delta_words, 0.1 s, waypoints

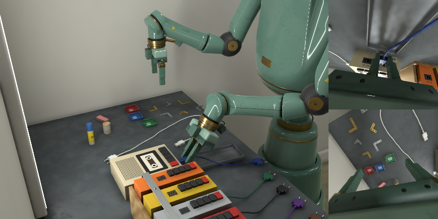R -40 573 1330, 0 100 0, 26 0 -97, 110. L 54 726 999, -52 82 -24, 42 0 -91, 18. Base. Camera 1548, -1 48 88, 100 3 0

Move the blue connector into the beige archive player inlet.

R down 1 L left 17 down 2 away 32 tipaway 0 close 18 B500499500
